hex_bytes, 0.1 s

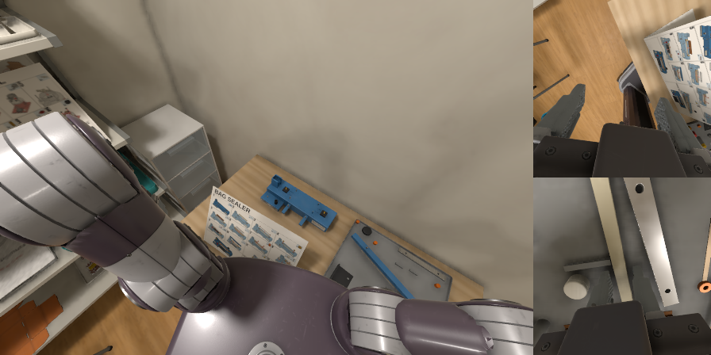R 443 882 -46, 0 100 0, 79 0 -61, 29. L -349 513 243, -1 100 0, 96 0 27, 94. Base. Camera 905, 0 80 60, 100 0 0

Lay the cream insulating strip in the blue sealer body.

7F97FE80F800800800B09800800800800800800000800800800
